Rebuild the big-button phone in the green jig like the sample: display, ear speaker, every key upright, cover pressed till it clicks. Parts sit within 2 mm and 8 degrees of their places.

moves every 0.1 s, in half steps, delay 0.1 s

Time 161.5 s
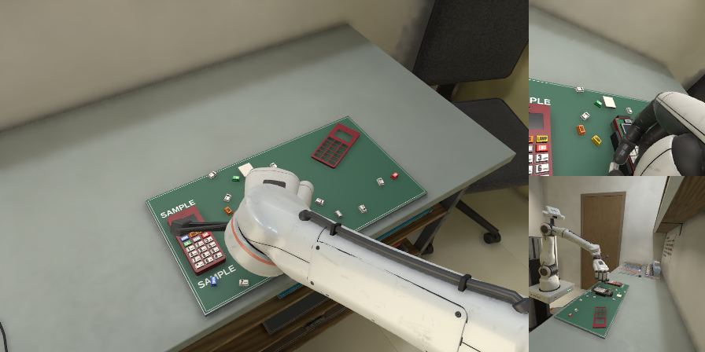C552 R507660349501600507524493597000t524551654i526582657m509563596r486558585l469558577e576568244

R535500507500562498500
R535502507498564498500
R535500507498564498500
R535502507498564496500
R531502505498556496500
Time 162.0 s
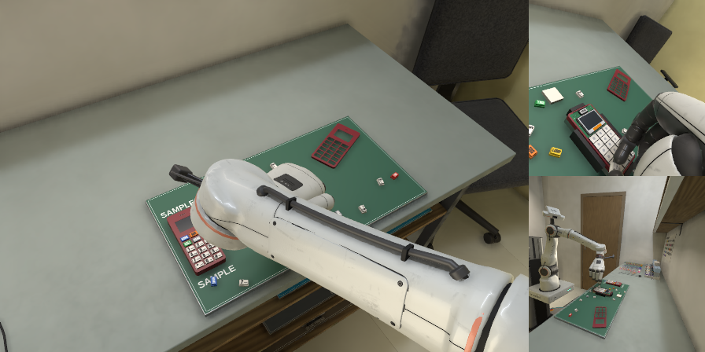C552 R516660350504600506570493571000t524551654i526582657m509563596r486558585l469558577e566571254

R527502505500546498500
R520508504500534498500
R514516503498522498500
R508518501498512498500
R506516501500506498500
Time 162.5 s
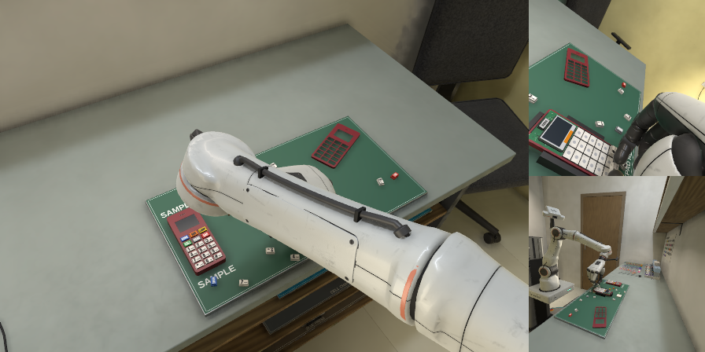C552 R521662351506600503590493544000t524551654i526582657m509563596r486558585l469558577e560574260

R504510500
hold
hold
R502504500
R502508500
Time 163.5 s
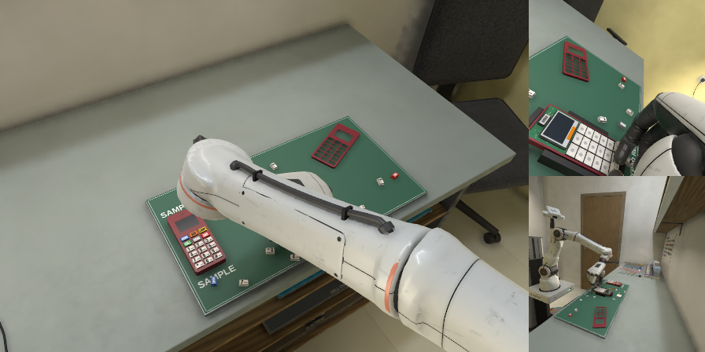C552 R521666351507600503590492543000t524551654i526582657m509563596r486558585l469558577e559574261

Rt500501499i500498499
Rt499500500i500499500
Rt500499500i500501500
Rt500498500i500502500
hold
Rt501500500i500502500m500500503r500500503l500499502
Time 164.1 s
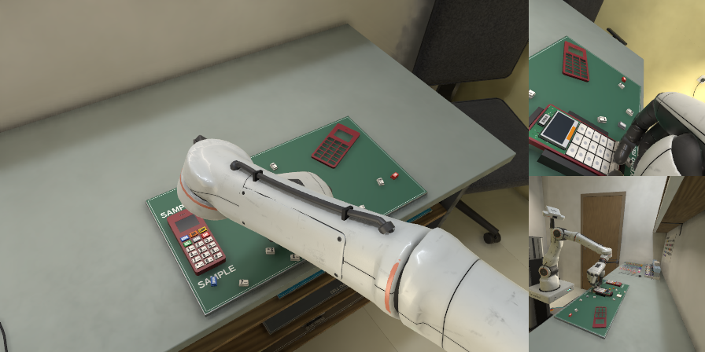C552 R521666351507600503590492543003t524549654i526584657m509563596r486558585l469558577e559574261

Rr500498504
Rm500500503r500498504l500499502
Rm500500503r500500503l501500502
R502496500m500500503l501500502
R502486500l501500502
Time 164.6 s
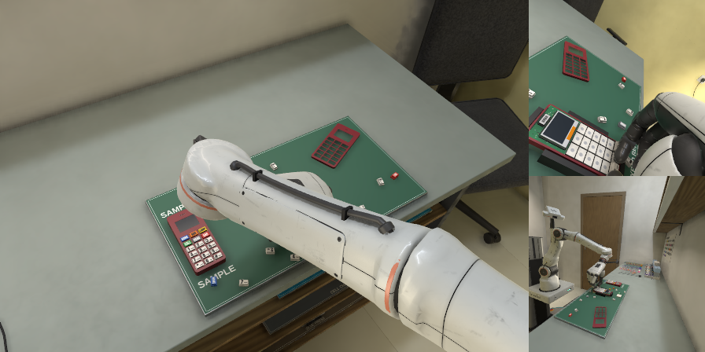C552 R521666351507600503590492543003t525550654i526585657m509562600r486557590l469557580e559574261

R494478501m500500502r500500501l500500502
R476484504t500499500m500500503r500500502l500500502
R467496507r500500502l500500502
R476506504m500500502r500500502
R492508501m500500502l501499501
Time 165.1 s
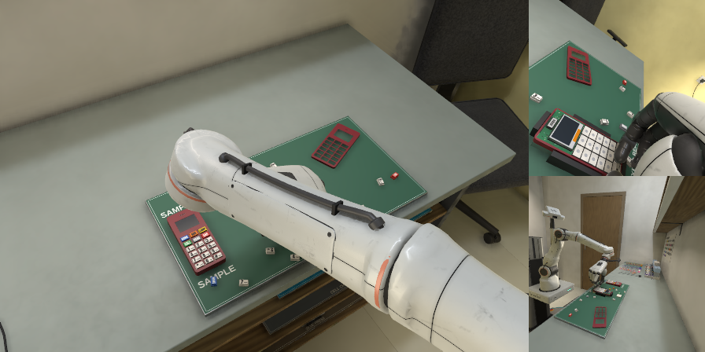C552 R515664353507600503590492543004t525549654i526585657m509562604r486557593l469556583e556576264

R502506500l501499501
hold
hold
hold
hold
R505498493
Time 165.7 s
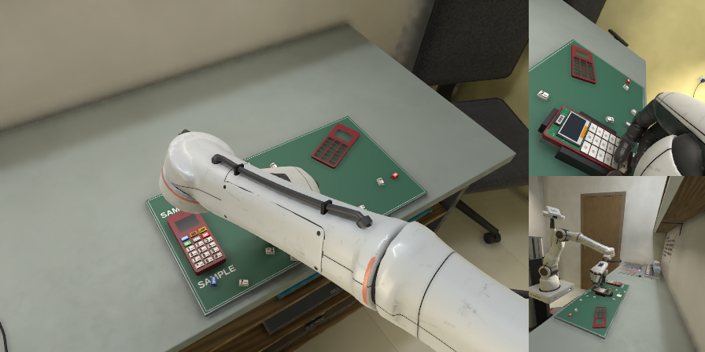C552 R515665353507600503590492543004t525549654i526585657m509562605r486557594l470555584e556576264

R509498487
R511498485
R511498489
R507500493
R504498498
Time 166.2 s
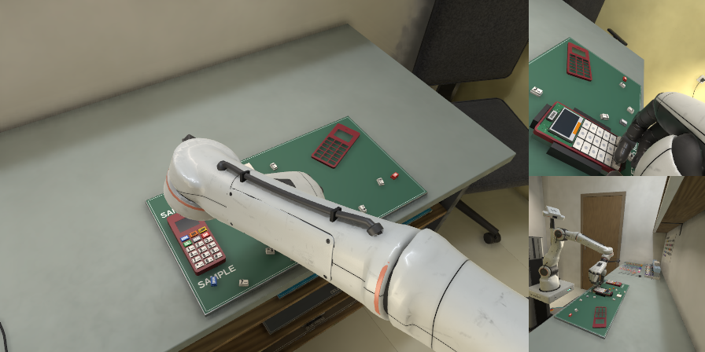C552 R517665350507600503590492543004t525549654i526585657m509562605r486557594l470555584e558575262

R502492498
R504490500
R516494502
R529500507
R522502504
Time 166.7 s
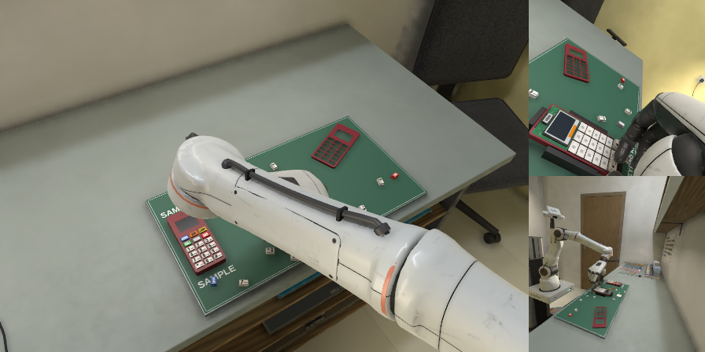C552 R520664351507600503590492543004t525549654i526585657m509562605r486557594l470555584e560574261

hold
R502498500
hold
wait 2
R502486498t500501501i500499500
R500476498
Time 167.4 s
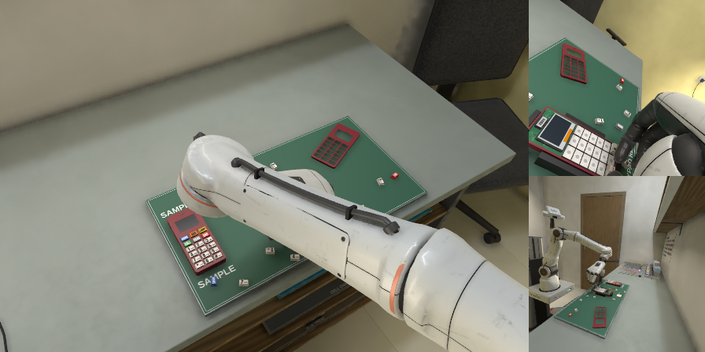C552 R521664351507600503590492543004t525549654i526585657m509562605r486557594l470555584e560574261

R493478495500502502500t500501500
R487488487500504500500
R469492475500508500500
R450494463500510500500
R433496450500514500500
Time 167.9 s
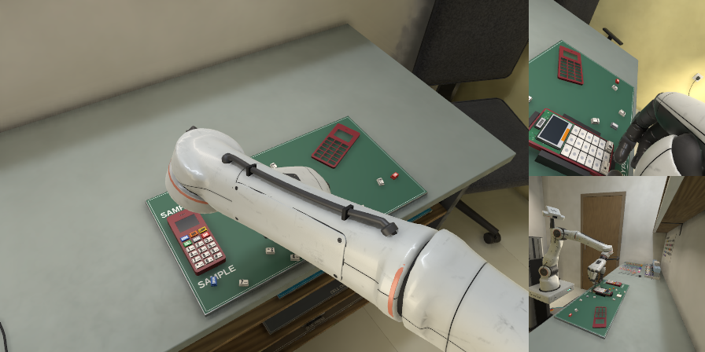C552 R516659347507600503592493539002t525550655i526584657m509562605r486557594l470555584e557575261

R422498441498516500500
R417500438498518500500
R417504438498518500500
R428518445498516502500
R441532456498512502500
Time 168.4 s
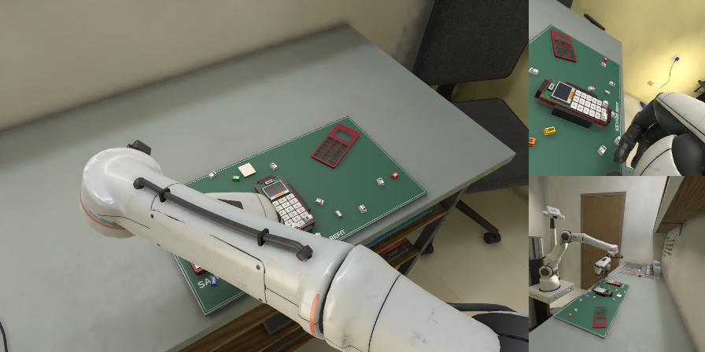C552 R493661331508600503597492523002t525550655i526584657m509562605r486557594l470555584e543581263

R461536470498508502500
R476534480498506502500
R489524491
R495516494
hold
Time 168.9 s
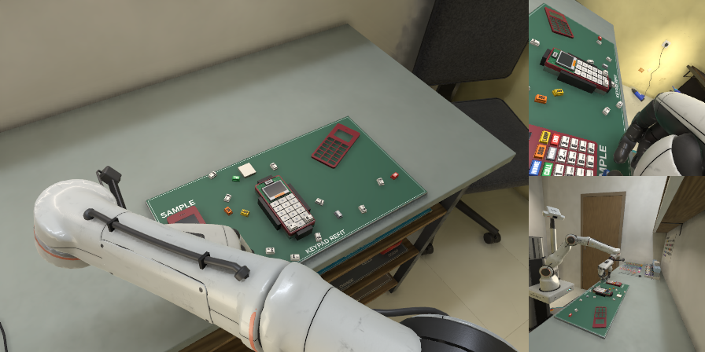C552 R486669326508600502598492518002t525550655i526584657m509562605r486557594l470555584e537585264

R502502498
hold
hold
R504504500
R504510500
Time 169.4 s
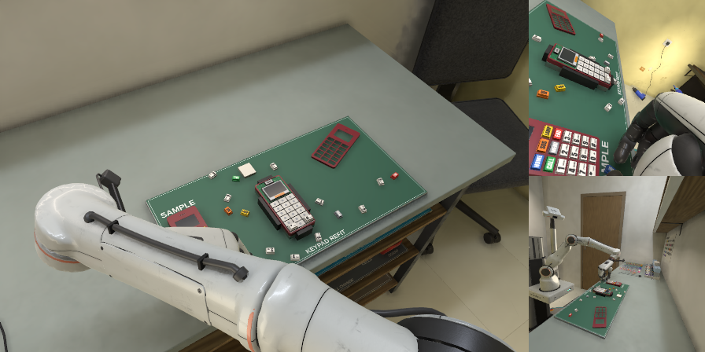C552 R486670325507600502598493518002t525550655i526584657m509562605r486557594l470555584e537585264

R504510500
R502506500500500500500
hold
hold
hold
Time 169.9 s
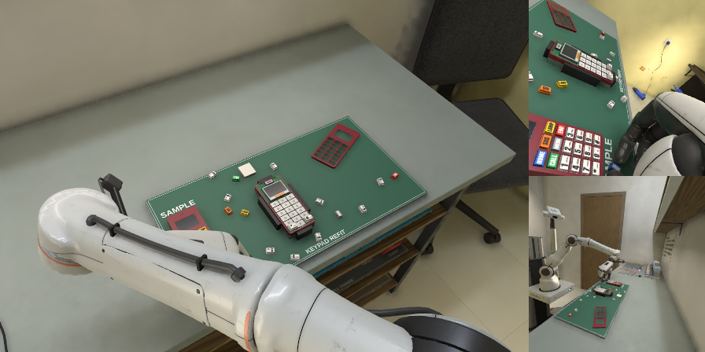C552 R486671325507600502598493518002t525550655i526584657m509562605r486557594l470555584e537585264

hold
hold
hold
R504498498
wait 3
Rt500504500i500495500
hold
Rt500504500i501495500
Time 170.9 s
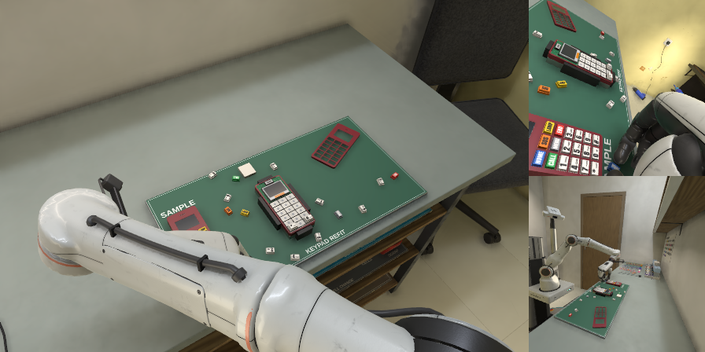C552 R486671325507600502598493518000t525553655i526581657m509562605r486557594l470555584e537585264

Rt500503500i501495500
Rt500499500i500499499
Rt500501499i500497498m500500498r500500498l500500499
Rm500499495r500500496l501501496
Rt500503499r500500496
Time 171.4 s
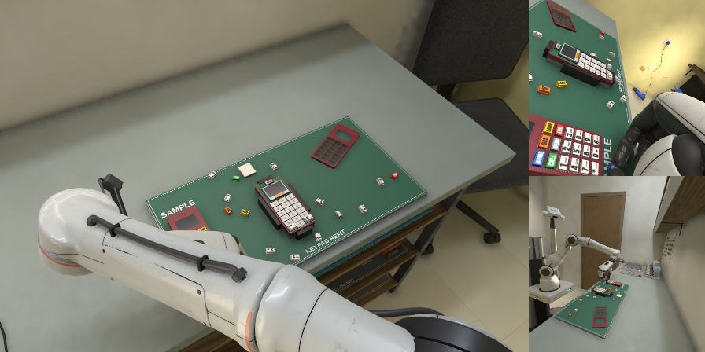C552 R486671325507600502598493518000t525553655i526579657m509562603r486557592l470556583e537585264

Rm500500495r500500496l501501496
Rm500500496r500501496l500501497
Rm500500496l500501497
R504492500
R504480500m499501498r500502498
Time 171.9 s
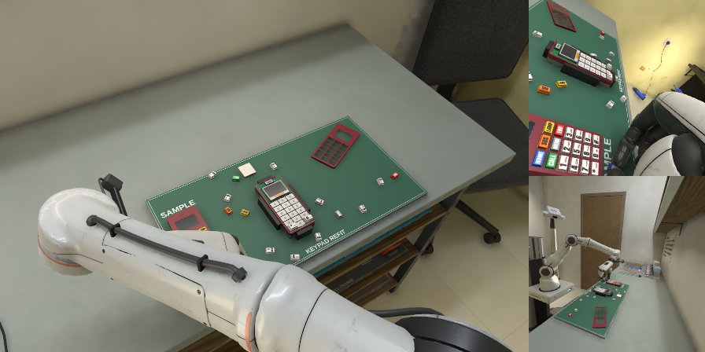C552 R486671325507600501598493518000t524553655i526579657m510562596r486558586l470558577e537585264

R504468502500498500500
R507462505500492500500
R511460513500482500500
R518460522500468500500
R525468532500456500500
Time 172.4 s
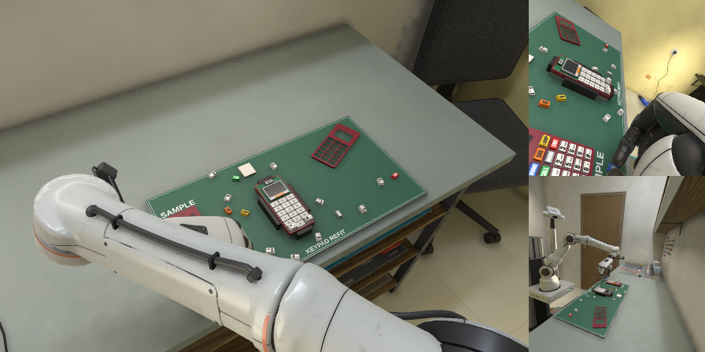C552 R488662328507600502595493532000t524553655i526579657m509563595r486559585l470558577e542581261

R532482541502444500500
R537492545502438500500
R537494547502436502500
R535494547502436502500
R537496545502436502500
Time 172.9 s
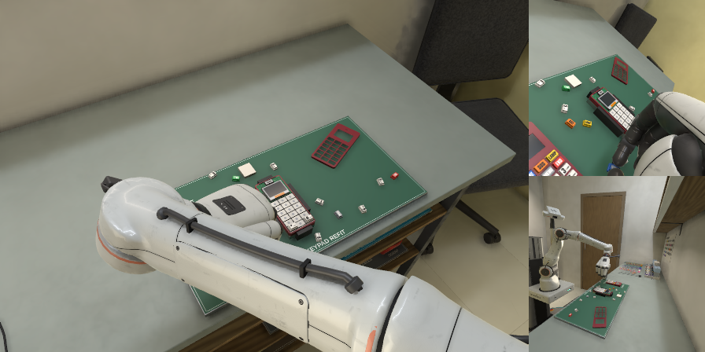C552 R496659341505600504562493578000t524553655i526579657m509563595r486559585l470558577e560572254

R537496545502436502500
R535496547502434502500
R535498547504436502500
R535500547502436504500
R532500543502442504500
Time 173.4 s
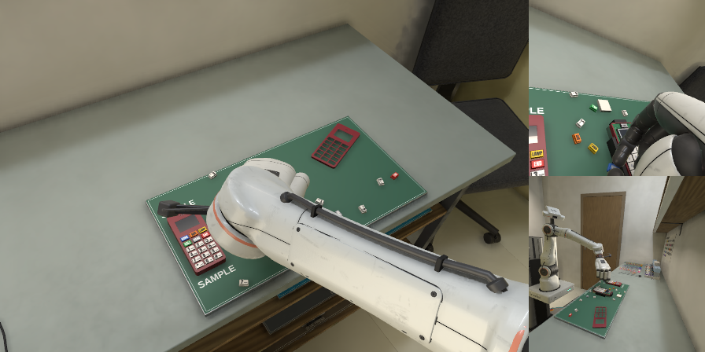C552 R505660353502600505506494600000t524553655i526579657m509563595r486559585l470558577e576568245

R530498539502448504500
R525498534502454504500
R523498532504460504500
R521500528504466504500t501503498
R518502524502470502500
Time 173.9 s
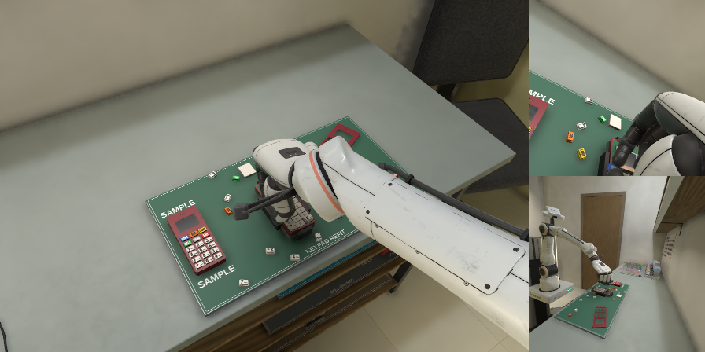C552 R511660363499600506462494592000t525553655i526579657m509563595r486559585l470558577e579568244

R514506521500474502500
R512514515500482502500
R509518509500490502500
R504516504500494502500
R502508502
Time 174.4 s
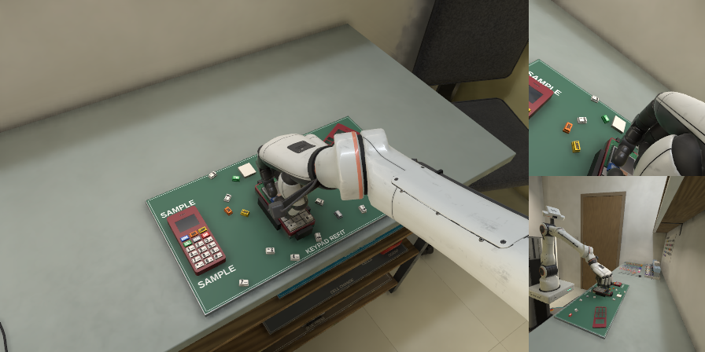C552 R513664366497600506450494586000t525553655i526579657m509563595r486559585l470558577e578568248

hold
hold
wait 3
R498498498
hold
hold
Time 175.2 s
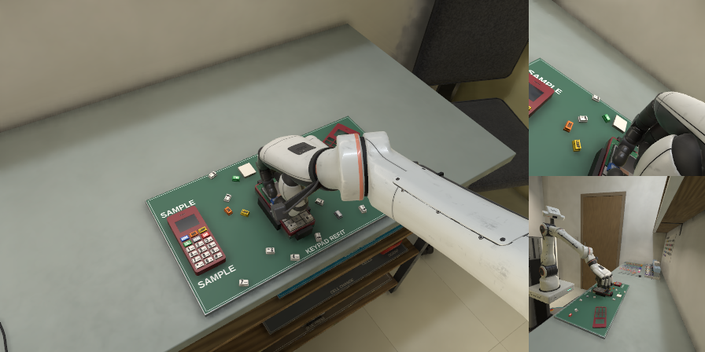C552 R513664366497600506450493586000t525553655i526579657m509563595r486559585l470558577e578568248

R502500500
hold
R502502500
R502504498500498500500
R502506498500496500500
R502504500
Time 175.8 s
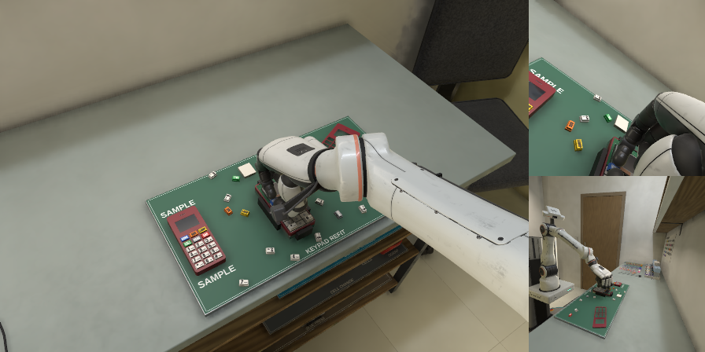C552 R513665366497600506449493586000t525553655i526579657m509563595r486559585l470558577e578569248

R502502500
hold
hold
hold
Rt500502499i500499500
Rt500501500i500499500
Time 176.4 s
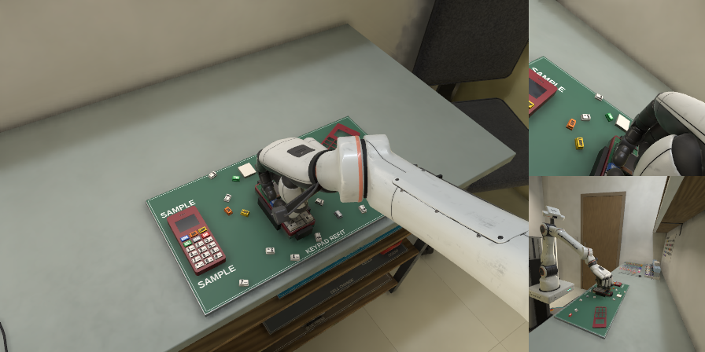C552 R513666366497600506449493586000t525553655i526579657m509563595r486559585l470558577e578569249

Rt500499500i500501500
Rt500498500i500502500
Rt500497500i500503500
Ri499504500m500500503r500500503l500499502
Rm500498505r499500504l500500504
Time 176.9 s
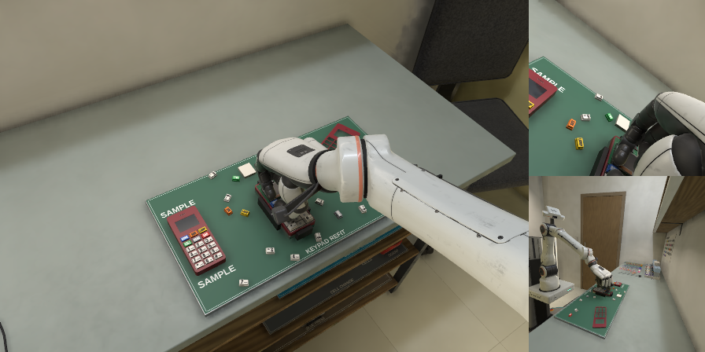C552 R513666366497600506449493586002t525550655i526583657m509562597r486559587l469557578e578569249

Rm500498506r499501504
Rm500499505r500500503l500500502
Rr500500503l500500502
Rm500501503
Rr500499502l501500502
Rm500501502l501499501
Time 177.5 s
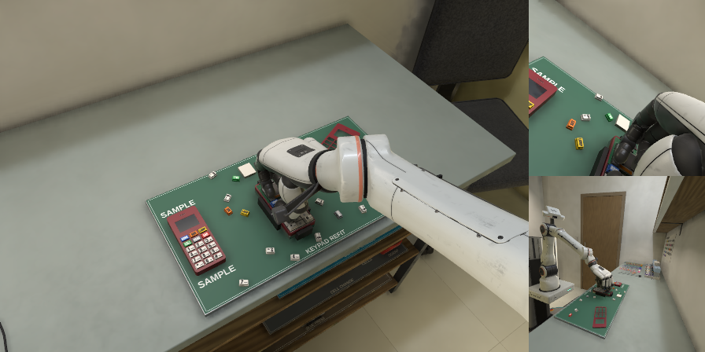C552 R513666366497600506449493586002t525550655i525584657m509561604r486559592l469557583e578569249

R502494500m500501502r500499501l501499501
R502482498r500499501
R500476502r500499501l501499501
R501480510r500499501
R502490524
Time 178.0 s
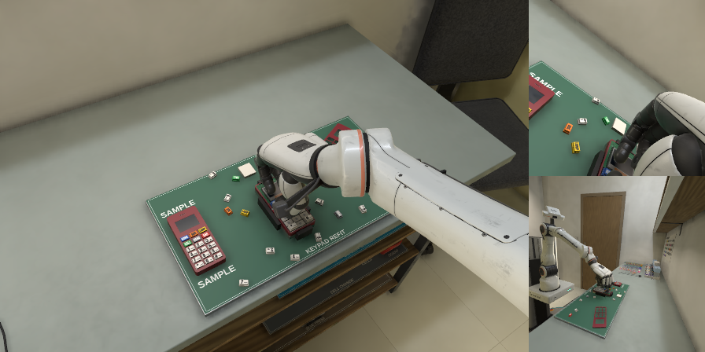C552 R513662367497600506449493586002t525550655i525584657m509562605r486557594l470555584e578568248

R502494542500498500500
R502498560
R502498578
R502500582502498500500
R501498572
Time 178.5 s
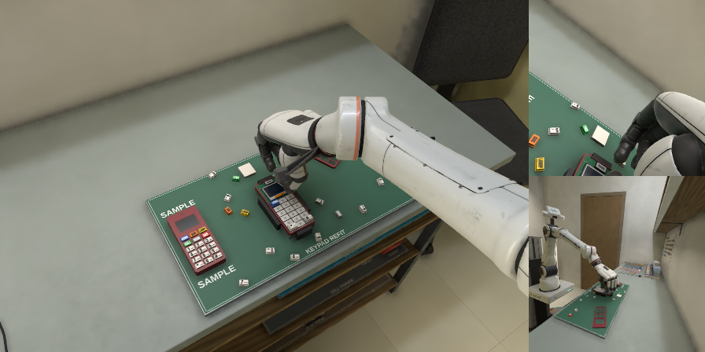C552 R513662386498600505447494585002t525550655i525584657m509562605r486557594l470555584e573572263

R501502554
R502512536502500502500
R502522522
R503526510
R502524502
